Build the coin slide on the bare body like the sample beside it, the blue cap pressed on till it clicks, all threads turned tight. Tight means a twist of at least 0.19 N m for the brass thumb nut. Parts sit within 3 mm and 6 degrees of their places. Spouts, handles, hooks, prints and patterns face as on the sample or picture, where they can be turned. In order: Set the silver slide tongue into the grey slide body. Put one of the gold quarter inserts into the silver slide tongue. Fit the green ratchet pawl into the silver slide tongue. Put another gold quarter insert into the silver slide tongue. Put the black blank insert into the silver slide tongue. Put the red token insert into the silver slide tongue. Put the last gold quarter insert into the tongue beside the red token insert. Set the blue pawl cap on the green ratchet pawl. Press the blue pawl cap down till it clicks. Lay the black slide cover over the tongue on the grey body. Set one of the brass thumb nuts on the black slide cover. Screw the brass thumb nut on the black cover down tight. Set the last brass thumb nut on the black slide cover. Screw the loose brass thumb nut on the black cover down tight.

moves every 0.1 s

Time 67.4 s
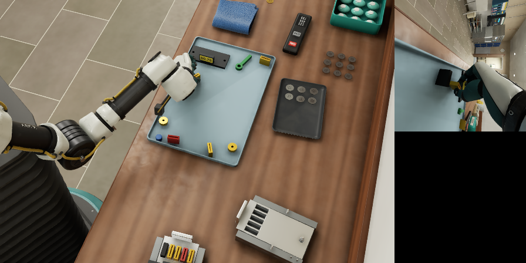C557 R495791488554574539442500581002t515535625i516559626m506543574r490540566l478539559e419758407

Rt501507498i501493498m500500499r500500499
Rt501514495i502487495m500500497r500500497l501500497
Rt502517493i503483493
Rm500500497r500500497
Rt502517494i503483493m500500497r500500497l501500498
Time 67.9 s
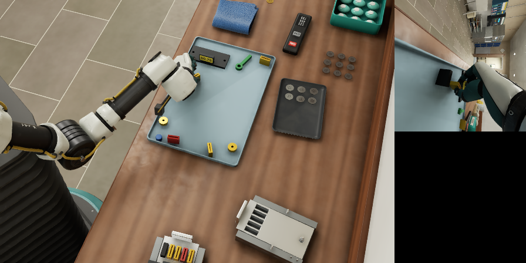C557 R495791488554574539442500581000t515536624i517557625m506544571r490540563l479539556e419758407

R500491496500501500500m500500497r500500497l500500498
R503478488500503500500m500500497r500500497l500500498
R508470476500507500500m500500497r500500497l500500498
R513473462500511500500
R517482453500514500500m500500497r500501497l500501498
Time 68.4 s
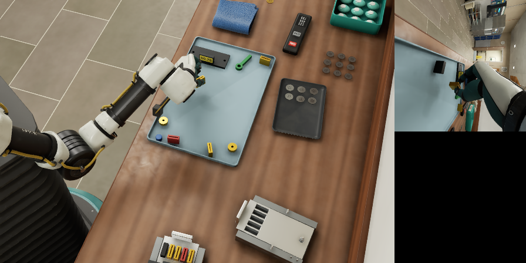C557 R499781475558575532452500588000t515537624i519557625m506544567r491540559l479539553e420760401

R519489448500515500500
R519493448500515500500
R519496448500516499500t503517494m500501498r499501499l500501499
R519497449500516499500
R519497448500516499500
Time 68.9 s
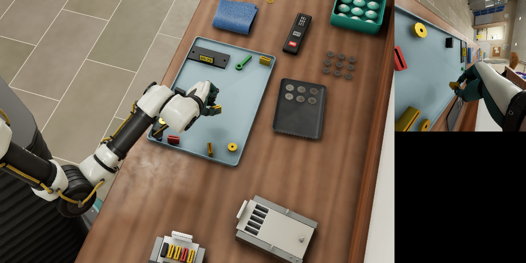C557 R511779448565574515478500597000t515537624i519557626m506545563r490541557l478541551e423763379

R520497448500515500500t504517494r500502499
R519498449500515500500
R520498448500516500500
R519498449499516500500
R520497448499516499500
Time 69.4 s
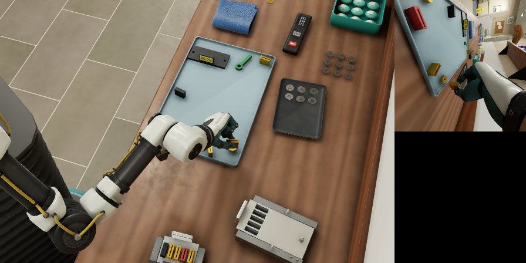C557 R521779420566575497505500600000t516537624i519557626m506545563r490543556l478541551e426758355

R520497448500516499500
R520497449500515500500
R520498449499515500500
R521498448499516500500
R520498448500516499500t504517494i500483493l500501500
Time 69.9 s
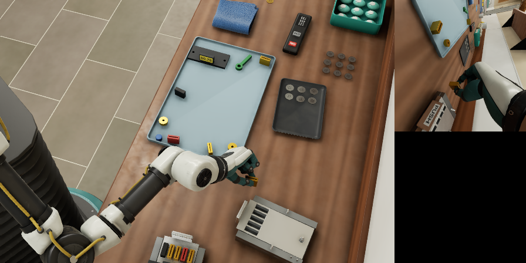C557 R533779393563575479532500595000t516537624i518557625m506545563r490543556l478541551e430746336

R518501455500514499500
R513508466499511500500
R507510480499506500500
R502505492500503500500
hold
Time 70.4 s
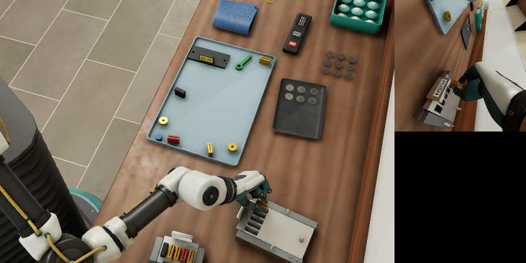C557 R538782379560575471545500589000t518536624i516557625m506545563r490543556l478542551e431741331

R499498501
hold
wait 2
R500499501497496500500t501517494i503484494
R500500502494493501500
R501500502493492502500
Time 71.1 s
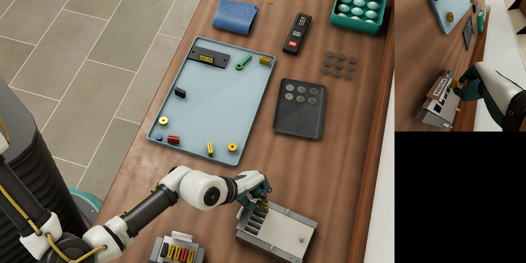C557 R538783379561574470540504591000t518537624i516557625m506545563r490543556l478542551e432741331

R500500502494493502500
Rt500516494i503483493
R499498500499498500500
hold
hold
